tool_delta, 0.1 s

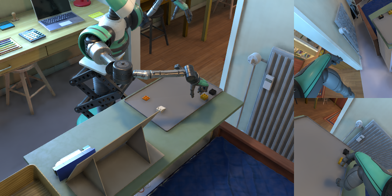R 287 1048 1302, -2 100 0, 76 1 65, 41, tips 15 19 124, 23 75 125, 6 74 125, -10 40 67, -21 39 59. L 245 905 1932, 0 100 0, -92 0 38, 96, tips 15 12 123, 21 -106 124, 4 -106 125, -13 -107 122, -28 -104 102. Base. Camera 1115, 1 64 77, 100 -1 0

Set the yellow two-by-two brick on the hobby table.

R494541502499499500501t500500500i500500500m500500500r500501499l500500500 L500500500500500500500 B500500500
